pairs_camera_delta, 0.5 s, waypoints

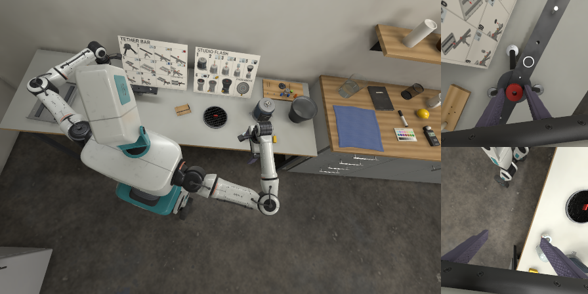R 146 15 1052, -12 35 93, -8 -94 34, 128. L -639 -388 1212, -12 35 93, 52 82 -24, 49. Base. Camera 1218, 12 -35 -93

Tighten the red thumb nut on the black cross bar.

R: position x=+0 y=+0 z=+0 rotation rx=-0.1 ry=+0.1 rz=+0.0 | L: position x=+0 y=-1 z=-1 rotation rx=+0.4 ry=-0.7 rz=-2.0 grip=-40 | base forward=+0 left=+0 turn_left=+0.0
